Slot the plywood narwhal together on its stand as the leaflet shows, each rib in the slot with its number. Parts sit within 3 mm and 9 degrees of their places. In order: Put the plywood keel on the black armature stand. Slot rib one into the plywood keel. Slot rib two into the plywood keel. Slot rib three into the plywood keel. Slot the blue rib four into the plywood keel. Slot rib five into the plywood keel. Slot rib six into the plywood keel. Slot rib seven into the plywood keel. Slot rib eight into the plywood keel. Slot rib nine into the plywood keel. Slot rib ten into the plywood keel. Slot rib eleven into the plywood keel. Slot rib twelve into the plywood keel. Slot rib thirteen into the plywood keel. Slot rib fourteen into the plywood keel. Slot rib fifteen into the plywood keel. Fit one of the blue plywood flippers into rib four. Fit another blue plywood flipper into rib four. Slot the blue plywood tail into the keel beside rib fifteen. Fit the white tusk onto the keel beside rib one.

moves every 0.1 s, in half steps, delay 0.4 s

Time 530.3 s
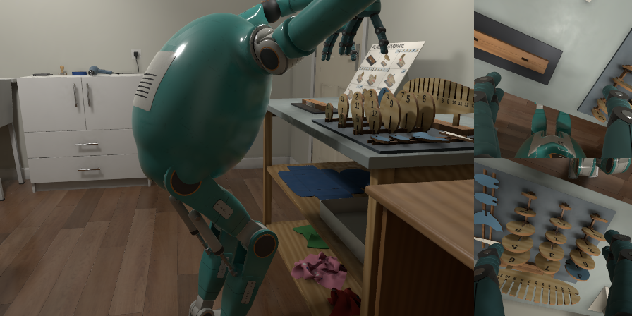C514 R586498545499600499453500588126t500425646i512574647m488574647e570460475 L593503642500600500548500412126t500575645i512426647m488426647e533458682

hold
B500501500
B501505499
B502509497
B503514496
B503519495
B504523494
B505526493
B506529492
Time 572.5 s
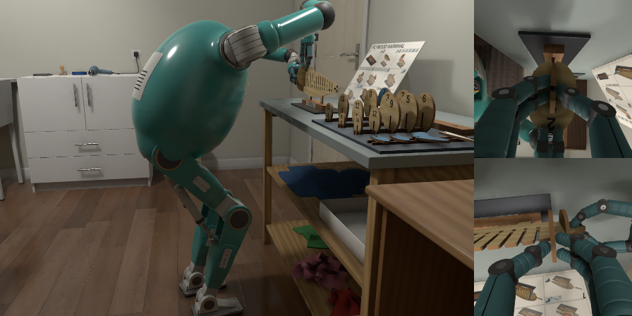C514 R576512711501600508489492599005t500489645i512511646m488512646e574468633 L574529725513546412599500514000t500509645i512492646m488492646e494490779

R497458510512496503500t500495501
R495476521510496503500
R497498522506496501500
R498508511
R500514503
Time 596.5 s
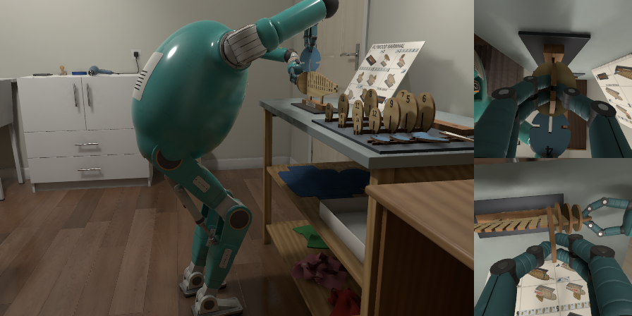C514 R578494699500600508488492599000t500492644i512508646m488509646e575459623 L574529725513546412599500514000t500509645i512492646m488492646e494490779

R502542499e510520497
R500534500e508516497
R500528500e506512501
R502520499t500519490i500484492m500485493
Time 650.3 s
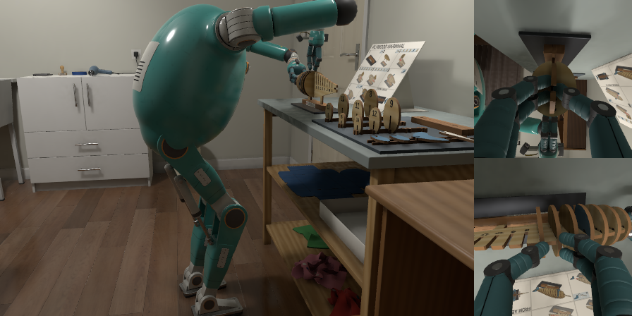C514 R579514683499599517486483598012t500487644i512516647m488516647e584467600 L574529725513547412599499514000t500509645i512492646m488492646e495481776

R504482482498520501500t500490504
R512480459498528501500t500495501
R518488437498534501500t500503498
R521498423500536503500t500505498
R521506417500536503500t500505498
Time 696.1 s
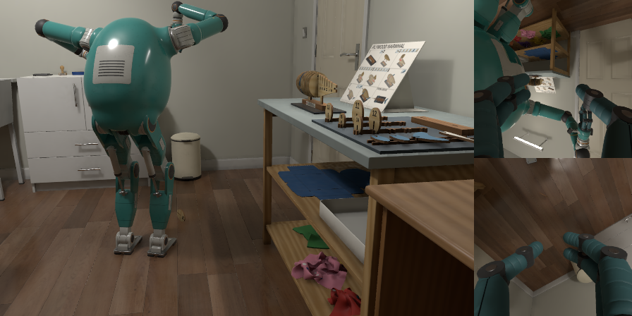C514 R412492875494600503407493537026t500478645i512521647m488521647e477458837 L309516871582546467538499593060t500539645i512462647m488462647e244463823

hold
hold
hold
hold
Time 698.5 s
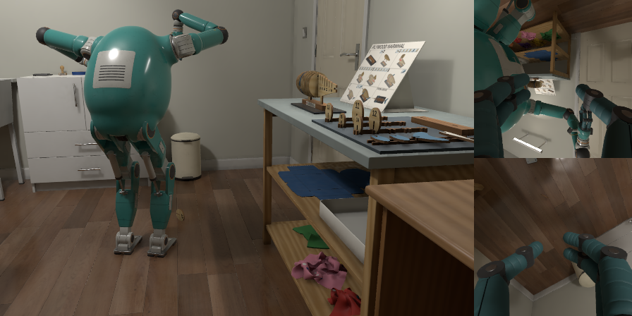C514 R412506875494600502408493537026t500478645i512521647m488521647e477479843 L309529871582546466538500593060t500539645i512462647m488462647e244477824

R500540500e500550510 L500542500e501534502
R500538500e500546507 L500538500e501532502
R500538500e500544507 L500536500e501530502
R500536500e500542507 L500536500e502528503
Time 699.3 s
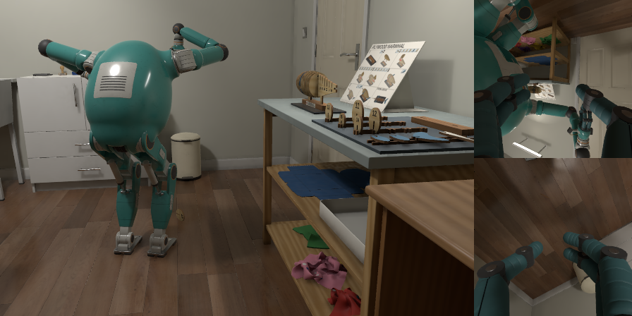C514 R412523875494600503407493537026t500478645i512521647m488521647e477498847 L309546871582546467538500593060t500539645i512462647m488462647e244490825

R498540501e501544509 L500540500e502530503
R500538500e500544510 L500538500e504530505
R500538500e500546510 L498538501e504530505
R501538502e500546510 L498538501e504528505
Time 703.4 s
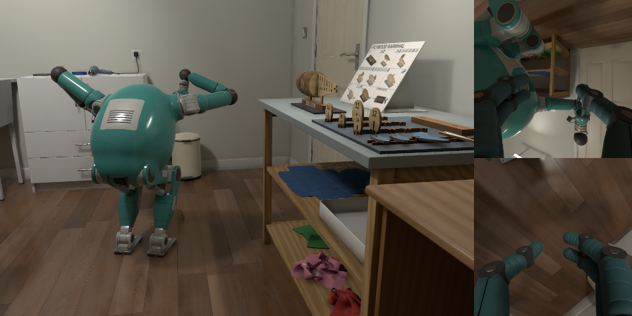C514 R414589871481598504419482556026t500478645i512521647m488521647e490560853 L309595871582546467538499593060t500539645i512462647m488462647e254525832

R510598473496536525500
R505566479497522517500e524538438
R502534489499512508500e504562465
R502520496499508506500e490586475
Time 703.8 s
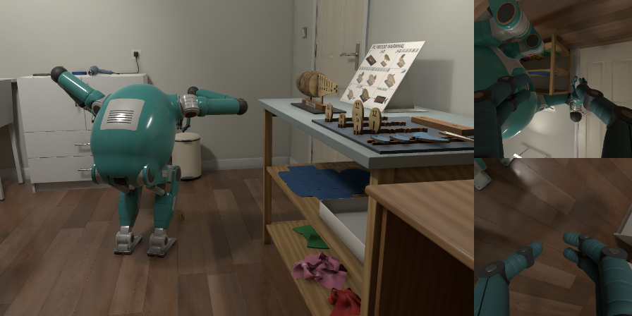C514 R416614864462592511447469579026t500478645i512521647m488521647e507574831 L309595871583546467538499593060t500539645i512462647m488462647e254525832

R499518496501504504500e476610478
R499518496500504503500e461628477
R503518498500508503500e439642468
R503516500502506503500e406656467
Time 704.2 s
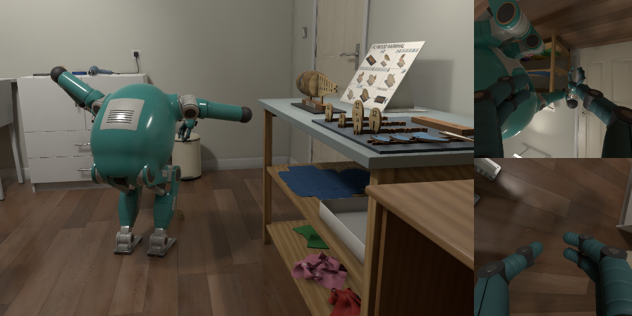C514 R417623861456588515460466585026t500478645i512521647m488521647e510582822 L309596871583546467538499593060t500539645i512462647m488462647e253525832

R503520498501508504500e372660464
R505524494495510504500e384620463
R506524491495508504500e441556466
R504520495500506503500e490514470
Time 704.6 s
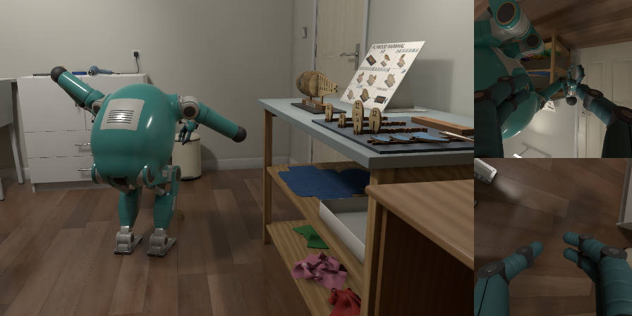C514 R417627861453587517465464587026t500478645i512521647m488521647e501608816 L309595871582546467538499593060t500539645i512462647m488462647e253525832

R503542490499514508500e515506432
R506574478497528517500e522502370
R510596470498536524500e506502332
R510602470497538527500
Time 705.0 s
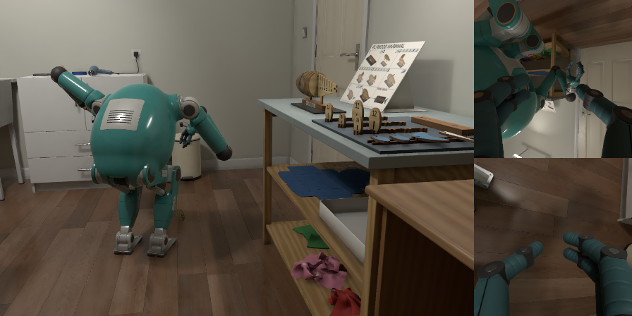C514 R418632860451585518472465589026t500478645i512521647m488521647e481633808 L309596871582546467538499593060t500539645i512462647m488462647e253525832

R510604470496540525500
R512604469498540524500
R512604469498538524500
R510604470496538525500
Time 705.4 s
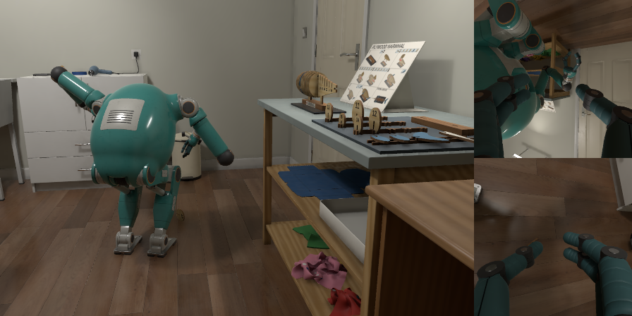C514 R419648855444578527496465593026t500478645i512521647m488521647e483634784 L309596871582546467538499593060t500539645i512462647m488462647e253525832

R510606470496540525500
R510604470496540525500e430490442
R509604469496538525500e436496460
R508602470498538524500
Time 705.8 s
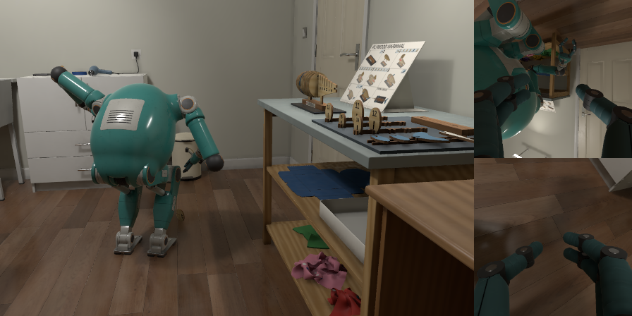C514 R421670849440568542529470591026t500478645i512521647m488521647e470633753 L309595871582546467538499593060t500539645i512462647m488462647e253525832

R507602472496538525500
R507602475496538525500
R504604485497532520500
R499606491497522512500
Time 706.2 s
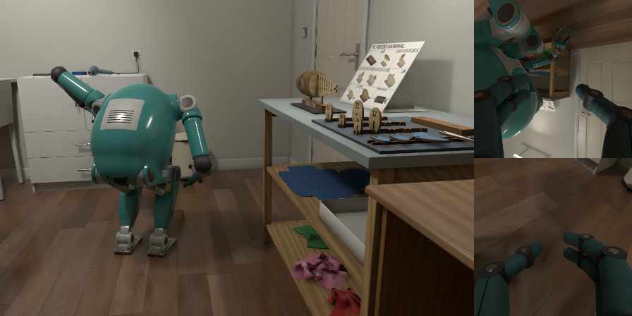C514 R423692843442558558559481578026t500478645i512521647m488521647e456631740 L309596871582546467538499593060t500539645i512462647m488462647e253525832

R494602502498512507500
R490594510
R491574511
R493548508
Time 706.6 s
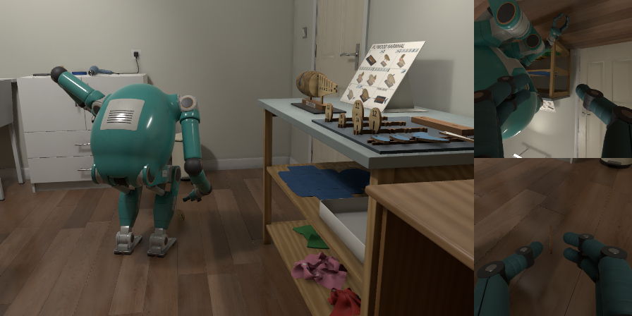C514 R424715839450550570579494561026t500478645i512521647m488521647e444634742 L309595871582546467538499593060t500539645i512462647m488462647e254525832

R497526502
R498510501
hold
hold
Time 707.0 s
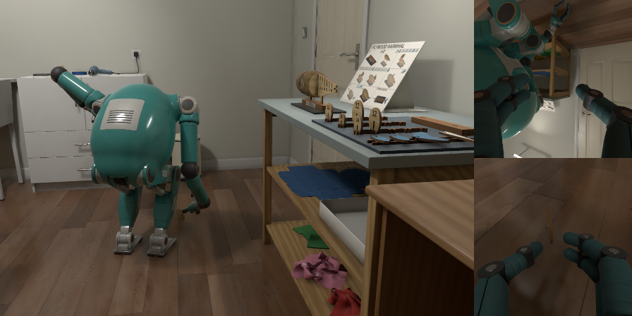C514 R422733841451550572581496558026t500478645i512521647m488521647e438643758 L309596871582546467538499593060t500539645i512462647m488462647e254525832

R500500500i500499500m500499500
R493506508501500502500t500501500i500498500
R486512518t500507498i500493498m500494498
R477516527503498500500t500501500i500498500m500499500
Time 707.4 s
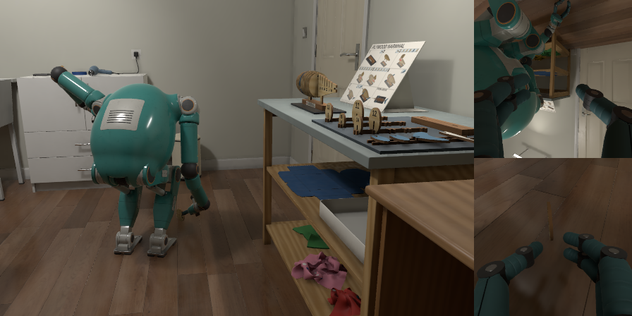C514 R422735841451550571581496558026t500478645i512521647m488521647e438644760 L309596871582546467538499593060t500539645i512462647m488462647e254525832

R476518528504498502500t500506498i500495498m500495498
R476516528t500500501i500499501m500499501
R479516525t500502500i500497500m500498500
R483516525t500507498i500494498m500495499
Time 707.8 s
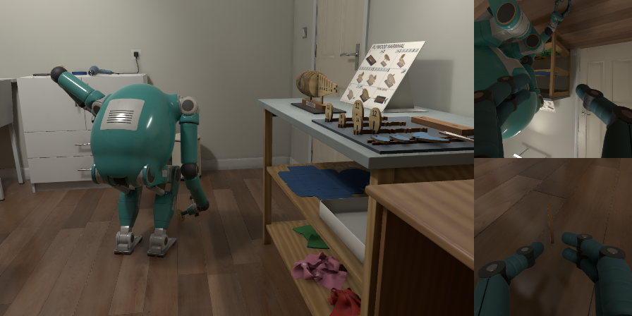C514 R419737845450549572581496559018t500482644i512517646m488518646e437645764 L309596871582546467538499593060t500539645i512462647m488462647e254525832

R485514521t500499500i500499500m500501500
R489510515t500502500i500498500m500498500
R493508510t500498502i500502501m500500501
Rt500501500i500499500m500499500
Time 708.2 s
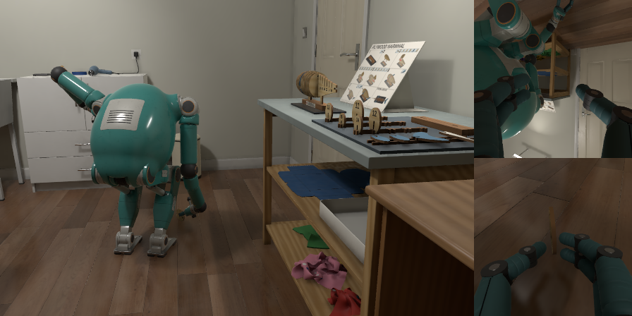C514 R415740850450547572581496559014t500484644i512514646m488516646e435647773 L309596871582546467538499593060t500539645i512462647m488462647e254525832

Rt500506498i500495498m500495498
R500500500t500501500i500500501m500500501
Rt500504499i500497499m500497499
Rt500500502i500498501m500498501
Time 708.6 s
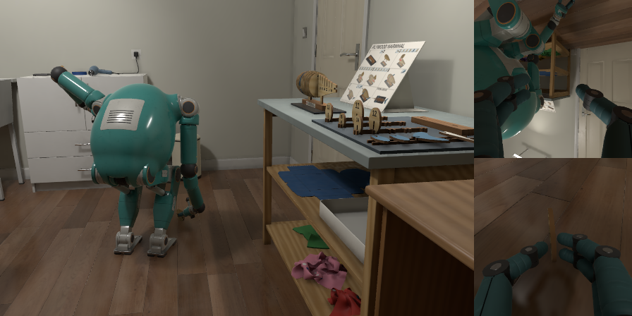C514 R413742853450547572581496559012t500485645i512514646m488515646e434648777 L309596871582546467538499593060t500539645i512462647m488462647e254525832

Rt500501502i500497501m500497501
Rt500501502
Rt500504501i500496501m500496501
Rt500505500i500495500m500495500
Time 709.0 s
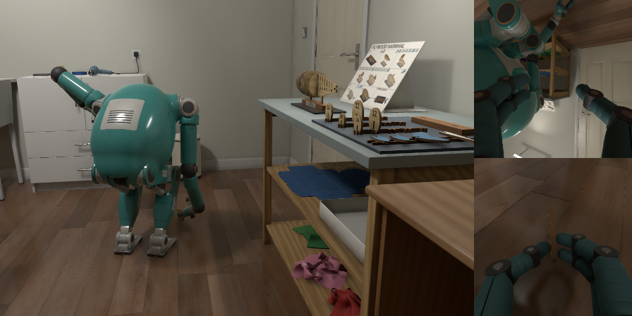C514 R413742853450547572581496559006t500488644i512511646m488512645e434648778 L309596871582546467538499593060t500539645i512462647m488462647e254525832

Rt500502499i500498499m500498499
Rt500510495i500492496m500493496
Rt500518490i500486493m500487493
Rt500523487i500483491m500483492
hold
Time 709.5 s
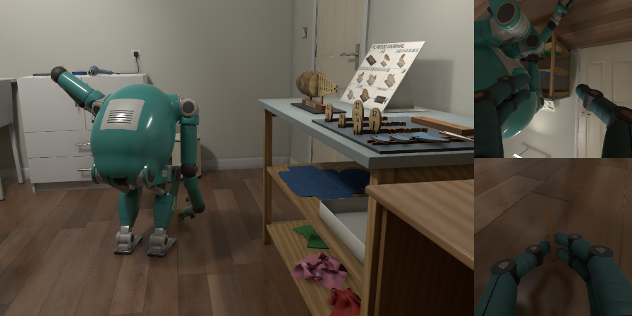C514 R413742853450547572581496559003t500489647i512509648m488510648e434648777 L309596871582546467538499593060t500539645i512462647m488462647e254525832

Ri500483492
Rt500521489
hold
hold
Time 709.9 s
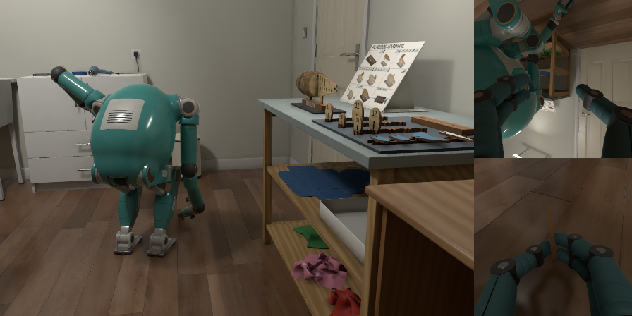C514 R413742853450547572581496559000t500491645i512508646m488509646e434648778 L309596871582546467538499593060t500539645i512462647m488462647e254525832

R500484500
R500468500
R500450497
R502434499
R504416502
R508402504502498499500
R519400506502492493500
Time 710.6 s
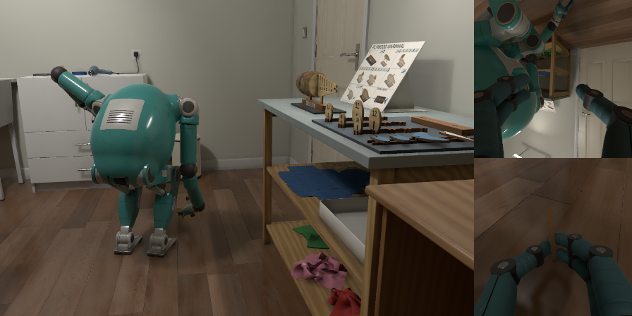C514 R413739853450548572581496559000t500491645i512508646m488509646e434647773 L309596871582546467538499593060t500539645i512462647m488462647e254525832

R531408509504486485500
R545418511506482478500
R555424514506476474500
R561426515506474471500
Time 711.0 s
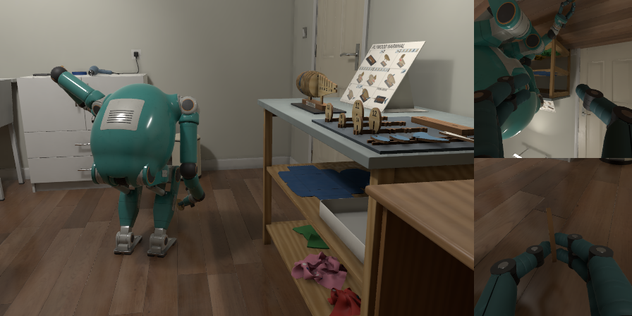C514 R414721853450548572580495559000t500491645i512508646m488509646e437642757 L309596871582546467538499593060t500539645i512462647m488462647e254525832

R562428514506474471500
R562430514505474469500
R561428515505474469500
R558426515506476471500
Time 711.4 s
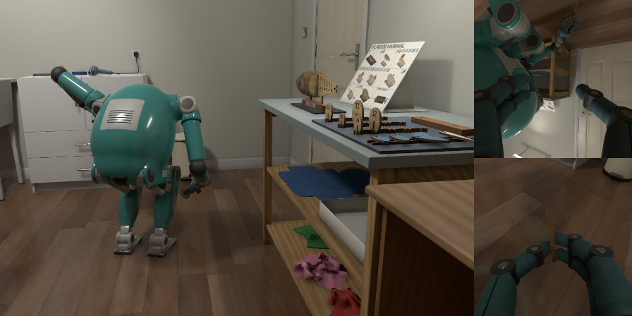C514 R423703855448554566570482569000t500491645i512508646m488509646e452638749 L309596871582546467538499593060t500539645i512462647m488462647e254525832

R555426514506476471500
R549426513505474469500e566470523
R545422511505474469500e566468529
R541420512505474469500e567462530
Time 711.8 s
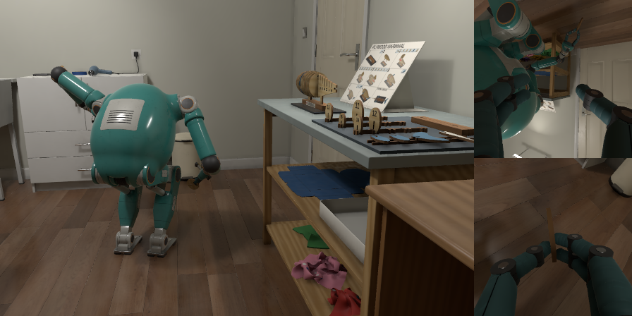C514 R438686858451565557546463581000t500491645i512508646m488509646e472631751 L309596871582546467538499593060t500539645i512462647m488462647e254525832

R537418510503474470500e566458533
R531414509504474472500
R525416507506474471500
R520412507505474469500
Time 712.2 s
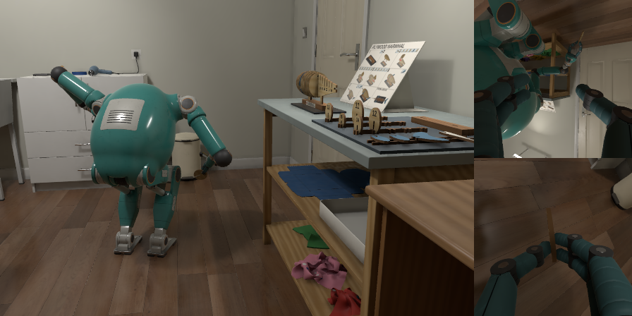C514 R448672860456573552523454585000t500491645i512508646m488509646e483626755 L309596871582546467538499593060t500539645i512462647m488462647e254525832

R518410507505474469500
R514408505505474469500
R508410504504476472500
R504428502503482478500
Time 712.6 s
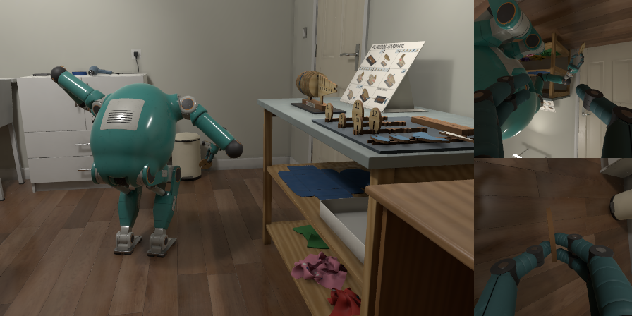C514 R456652861465581546491448585000t500491645i512508646m488509646e500613765 L309596871582546467538499593060t500539645i512462647m488462647e253525832

R504446502503486483500
R504454502502486486500e525444524
R506454501502488486500e538382515
R504448502503486483500e538326515
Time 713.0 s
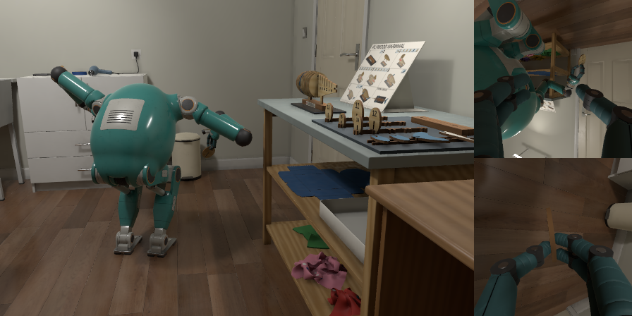C514 R459632863475587543465450579000t500491645i512508646m488509646e510600775 L309596871582546467538499593060t500539645i512462647m488462647e253525832

R500440503503482480500e521336519
R500432503503480478500e504388522 Le500500500
R496494501503498500500i500482491 B500500500
hold
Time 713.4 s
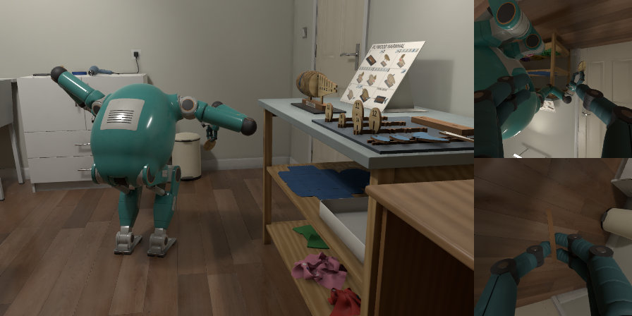C514 R461622862482589543452454575000t500491645i512508646m488509646e517576779 L309596871582546467538499593060t500539645i512462647m488462647e253525832

R499498498500500500500
R499500498
hold
R499498498
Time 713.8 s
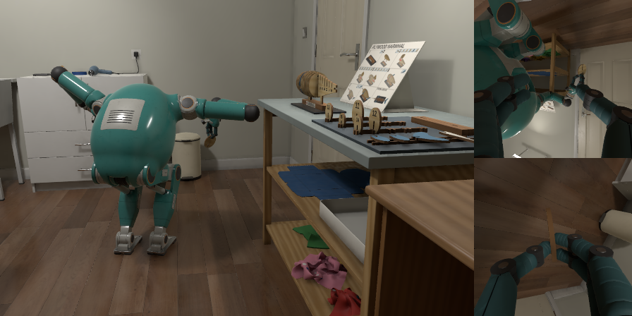C514 R460619863482588543449454573000t500491645i512508646m488509646e517573780 L309595871582546467537499593060t500539645i512462647m488462647e253525832

B499504500
B497510500
B494518501
B492524501
B491528501
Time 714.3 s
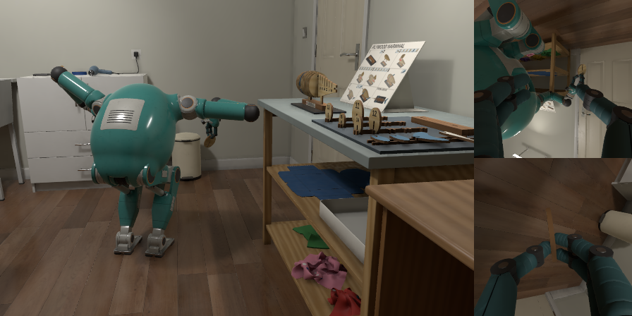C514 R460619863482589543449454573000t500491645i512508646m488509646e517573779 L309596871582546467537500593060t500539645i512462647m488462647e253525832

B490532500
B490534500
B489534500
B489532501
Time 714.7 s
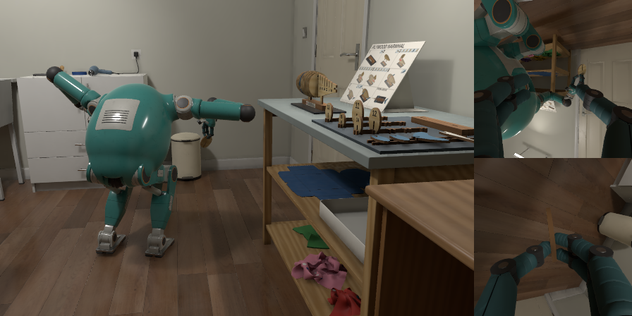C514 R451619861482589543449454573000t500491645i512508646m488509646e507573778 L300596870582546467537499593060t500539645i512462647m488462647e243525830

B490530501
B492527500
B494521500
B495515500
